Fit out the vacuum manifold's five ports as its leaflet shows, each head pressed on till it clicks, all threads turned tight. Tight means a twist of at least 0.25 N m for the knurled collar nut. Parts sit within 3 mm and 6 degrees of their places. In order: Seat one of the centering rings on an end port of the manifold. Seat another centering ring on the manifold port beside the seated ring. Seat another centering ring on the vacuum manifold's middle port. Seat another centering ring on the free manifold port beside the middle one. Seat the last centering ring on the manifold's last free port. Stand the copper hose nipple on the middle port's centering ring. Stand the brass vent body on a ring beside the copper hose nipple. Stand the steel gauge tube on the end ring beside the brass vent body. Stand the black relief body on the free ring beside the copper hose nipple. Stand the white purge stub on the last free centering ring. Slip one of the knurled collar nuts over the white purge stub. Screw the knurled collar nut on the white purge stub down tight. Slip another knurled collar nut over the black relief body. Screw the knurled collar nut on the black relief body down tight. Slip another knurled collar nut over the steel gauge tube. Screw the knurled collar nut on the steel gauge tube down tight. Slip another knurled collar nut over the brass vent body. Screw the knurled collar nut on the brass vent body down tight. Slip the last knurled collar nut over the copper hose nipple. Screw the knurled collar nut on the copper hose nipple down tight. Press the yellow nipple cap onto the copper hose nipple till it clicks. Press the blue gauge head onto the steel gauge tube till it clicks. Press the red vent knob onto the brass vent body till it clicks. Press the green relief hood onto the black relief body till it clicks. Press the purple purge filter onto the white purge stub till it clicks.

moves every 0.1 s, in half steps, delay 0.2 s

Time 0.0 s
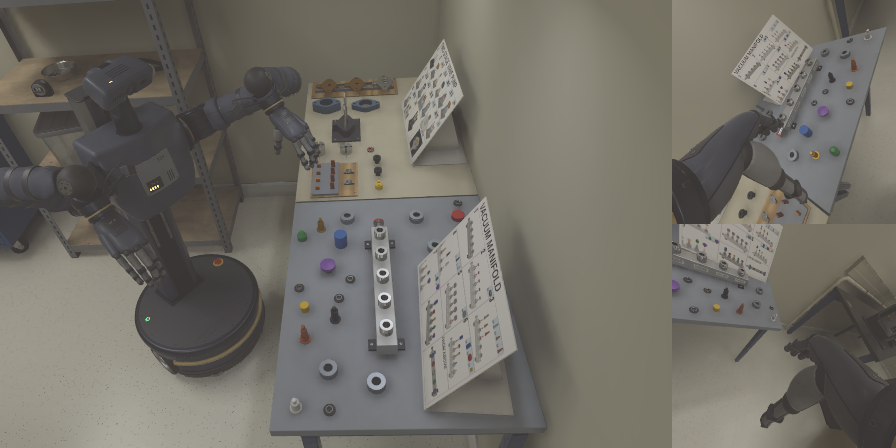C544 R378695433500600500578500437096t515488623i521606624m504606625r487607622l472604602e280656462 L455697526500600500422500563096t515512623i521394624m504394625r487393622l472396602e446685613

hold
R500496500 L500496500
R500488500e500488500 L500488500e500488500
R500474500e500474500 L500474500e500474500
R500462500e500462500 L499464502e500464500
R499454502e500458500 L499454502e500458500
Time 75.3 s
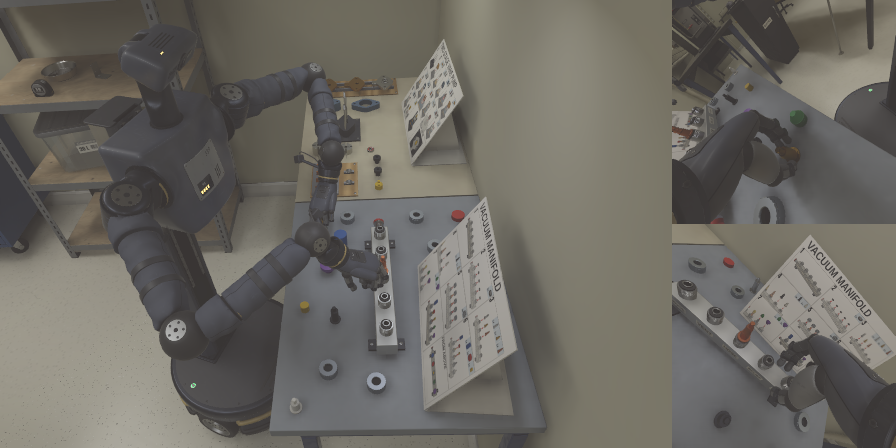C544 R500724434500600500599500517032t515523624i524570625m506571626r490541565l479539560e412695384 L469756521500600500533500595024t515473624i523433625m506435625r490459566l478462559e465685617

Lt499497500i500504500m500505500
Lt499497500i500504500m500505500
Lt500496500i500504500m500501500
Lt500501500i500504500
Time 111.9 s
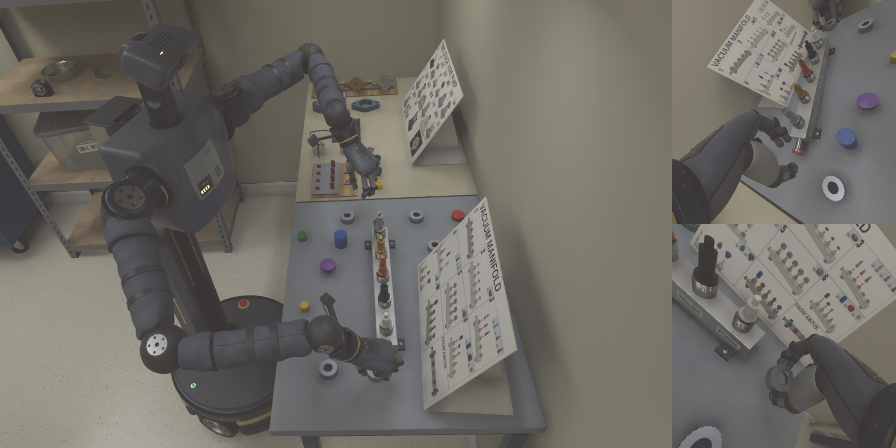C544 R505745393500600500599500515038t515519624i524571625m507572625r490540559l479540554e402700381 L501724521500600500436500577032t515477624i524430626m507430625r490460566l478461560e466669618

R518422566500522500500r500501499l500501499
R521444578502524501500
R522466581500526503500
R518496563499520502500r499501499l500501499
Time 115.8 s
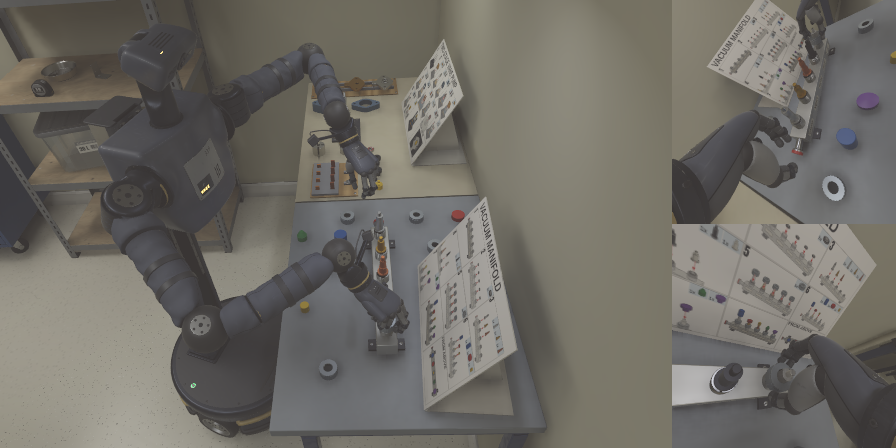C544 R512739419500600500587500451045t515516624i524576625m506577626r490542556l478542551e419702392 L501724521500600500436500577032t515477624i524430626m507430625r490460566l478461560e466669618

hold
Rr500500504l501499504
Rr500500502
R502500497500500497500r500500502
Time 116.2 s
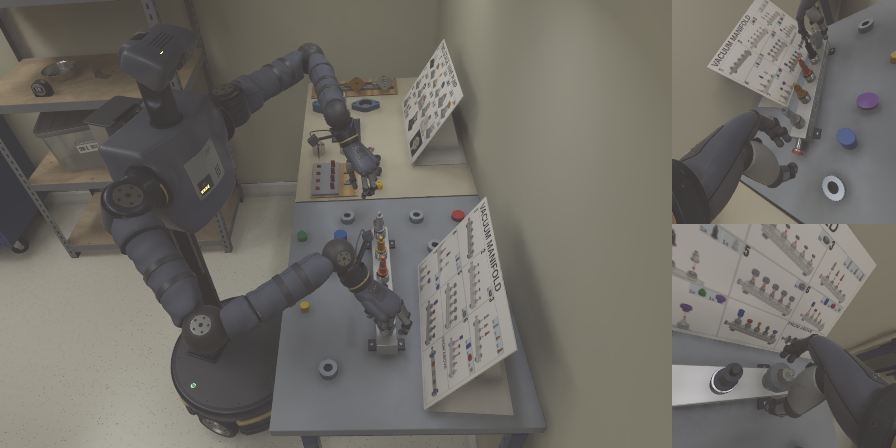C544 R512739419501600500587499451069t515504625i524588626m506589625r490541563l479539557e419702392 L501724521500600500436500577032t515477624i524430626m507430625r490460566l478461560e466669618

R510498480500500487500l500500501
R518498469498500479500
R525498494488500489500
R534500525480500507500e551488536
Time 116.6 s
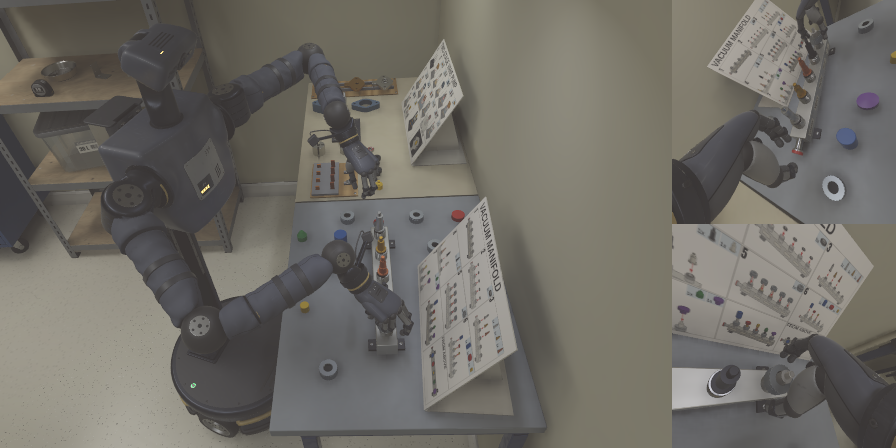C544 R513739417505600500587496451070t515504624i524589625m506589625r490541566l479539559e418702391 L501724522500600500436500577032t515477624i524430626m507430625r490460566l478461560e466669618

R548504529484500521500t501505500e573474552
R557508510495502526500t503509501
R548510479509502524500t501512501
R532510454521502518500t498512501
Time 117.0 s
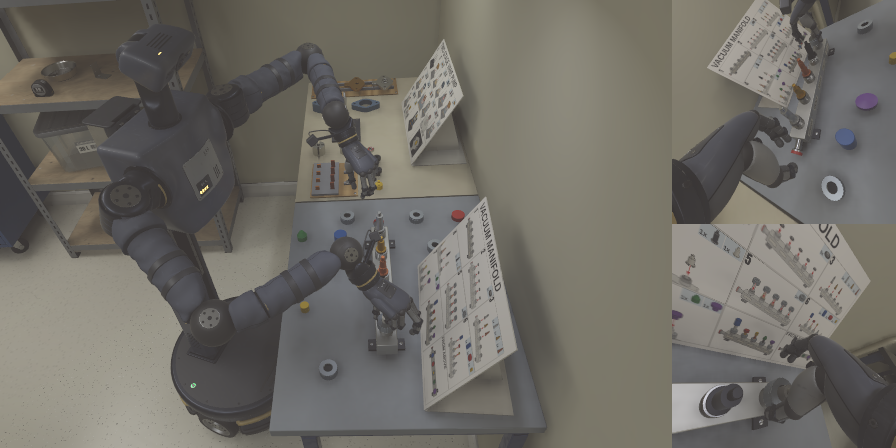C544 R519739418502600490588493452078t515496624i524589625m506589625r490541566l478539560e426700397 L500724521500600500436500577032t515477624i524430626m507430625r490460566l478461560e466669618

R503506442528502503500t496511500
R478502446526500489500t491507500
R455498464515500476500t489500499
R444496488503500472500t489493500
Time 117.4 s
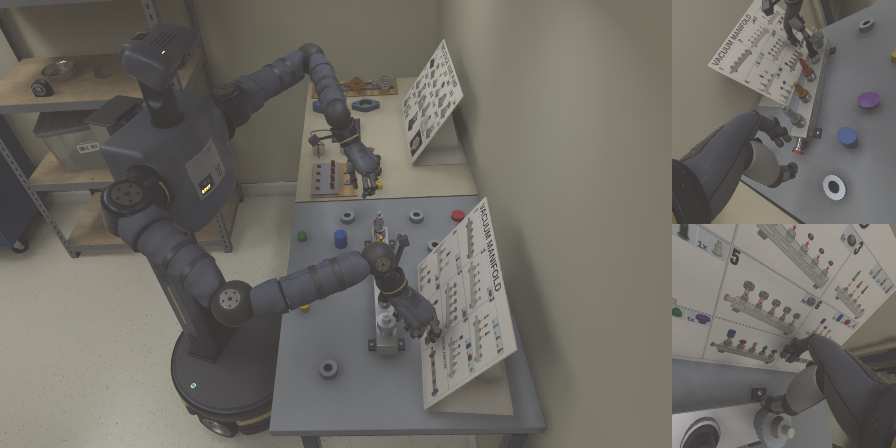C544 R527741413490599504587510451064t523510625i524589625m506589625r490541566l478539560e432697402 L501724522500600500436500577032t515477624i524430626m507430625r490460566l478461560e466669619

R449496522491500476500t492487500
R465494546479500482500t497485500
R492496557472500497500t502487500
R521500556474500511500t507490500e556488539
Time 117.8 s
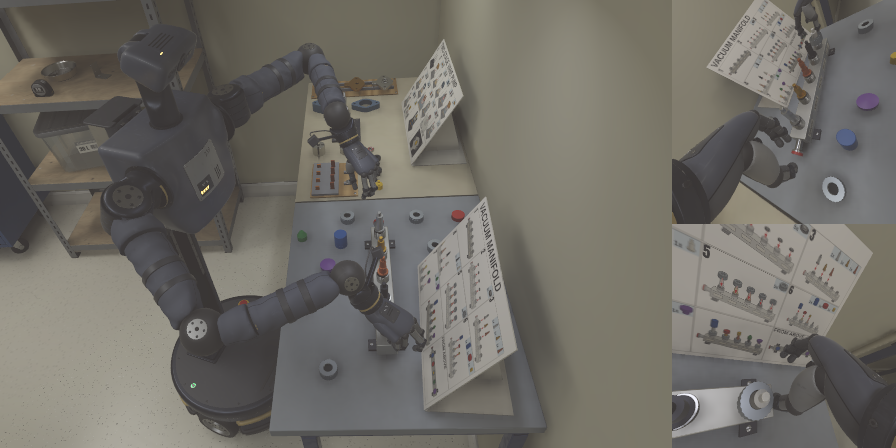C544 R518740409508599507587496451060t509514624i524589625m506589625r490541566l478539560e417703391 L501724521500600500436500577032t515477624i524430626m507430625r490460566l478461560e466669618

R544504538484500521500t510496500e575476554 L503502502
R554508511497502528500t513503501e574470558
R550510480511502526500t510509501
R534510455521502518500t502510501
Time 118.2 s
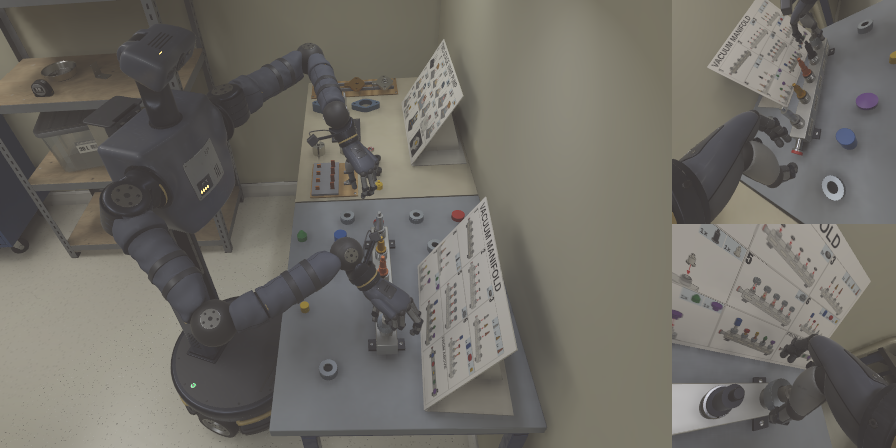C544 R520740418503599490588493452080t509493623i524589625m506589625r490541566l478539560e425701397 L500724522500600500436500577032t515477624i524430626m507430625r490460566l478461560e466669618

R504508445526502502500t497509500
R477502448526502489500t494507500
R456498459516500479500t489504500
R440496480503500472500t485494501 L496498495
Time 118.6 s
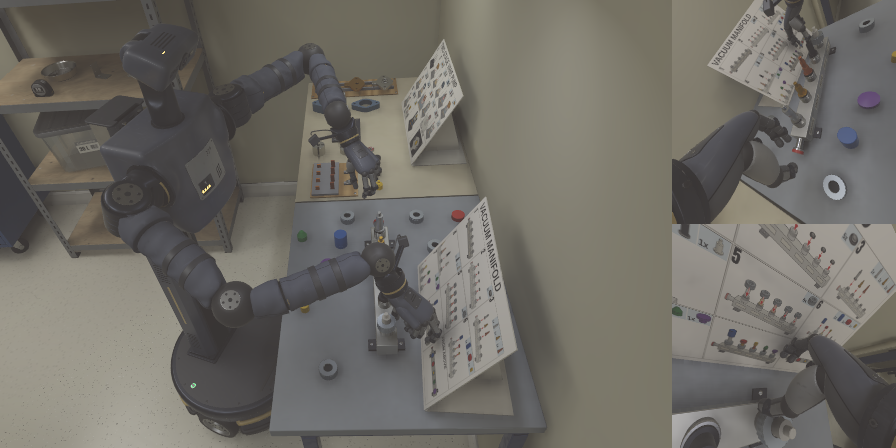C544 R527742414491599503587510451070t527503624i524589625m506589625r490541566l478539560e432698402 L501724522500600500436500577032t515477624i524430626m507430625r490460566l478461560e466670619

R442498514489498474500t486485501
R458500546479498484500t489478500
R490498563474498498500t497480499 L500498507
R523502560474500511500t501486499
